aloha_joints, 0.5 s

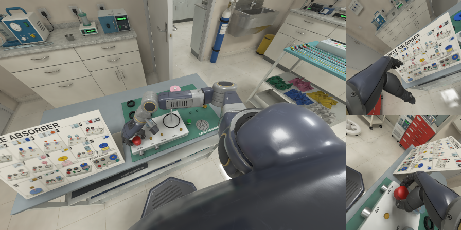R joints 37 69 -95 102 84 -56 -26, 392 -1 90, 0 -1 -100, 5 100 -1, 44, tips 15 17 125, 24 76 125, 6 76 126, -10 41 63, -22 40 57. L joints -91 -67 146 124 83 -114 16, 319 370 309, 0 0 -100, -100 0 0, 96, tips 15 12 123, 21 -106 124, 4 -106 125, -13 -107 122, -28 -104 102. Torso joints 558. Base. Head -30 54. Camera 96 -36 629, 51 -30 -81, -50 -86 0
[-1.582, -1.163, 2.544, 2.168, 1.443, -1.984, 0.279, 1.00, 0.015, 0.012, 0.123, 0.021, -0.106, 0.124, 0.004, -0.106, 0.125, -0.013, -0.107, 0.122, -0.028, -0.104, 0.102, 0.646, 1.210, -1.658, 1.774, 1.466, -0.976, -0.455, 0.46, 0.015, 0.017, 0.125, 0.024, 0.076, 0.125, 0.006, 0.076, 0.126, -0.010, 0.041, 0.063, -0.022, 0.040, 0.057, 0.558, 0.000, 0.000, 0.000, -0.528, 0.941]

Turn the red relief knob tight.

[-1.580, -1.159, 2.543, 2.170, 1.442, -1.984, 0.276, 1.00, 0.015, 0.012, 0.123, 0.021, -0.106, 0.124, 0.004, -0.106, 0.125, -0.013, -0.107, 0.122, -0.028, -0.104, 0.102, 0.311, 1.257, -1.533, 1.314, 1.901, -1.512, -1.567, 0.46, 0.015, 0.018, 0.125, 0.024, 0.076, 0.125, 0.006, 0.076, 0.126, -0.010, 0.040, 0.066, -0.021, 0.040, 0.059, 0.559, 0.000, 0.000, 0.000, -0.528, 0.941]
